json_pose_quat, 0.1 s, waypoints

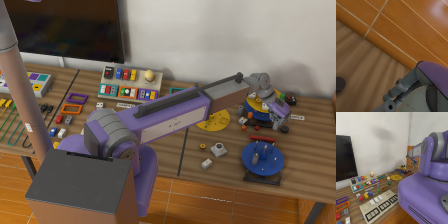R 509 -557 154, 0 0 -100, -15 -99 0, 14, tips 15 32 122, 24 61 123, 6 60 123, -8 28 65, -17 31 57. Base. Camera -623 -305 1312, 68 13 -72, 19 -98 0
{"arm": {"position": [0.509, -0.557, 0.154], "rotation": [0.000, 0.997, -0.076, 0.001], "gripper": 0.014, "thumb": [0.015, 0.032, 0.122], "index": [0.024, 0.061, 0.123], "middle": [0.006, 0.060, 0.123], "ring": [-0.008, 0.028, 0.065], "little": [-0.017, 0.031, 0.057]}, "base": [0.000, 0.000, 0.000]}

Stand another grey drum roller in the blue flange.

{"arm": {"position": [0.473, -0.555, 0.157], "rotation": [0.002, 1.000, 0.028, 0.001], "gripper": 0.001, "thumb": [0.016, 0.044, 0.118], "index": [0.023, 0.055, 0.122], "middle": [0.006, 0.056, 0.121], "little": [-0.016, 0.031, 0.058]}, "base": [0.000, 0.000, 0.001]}
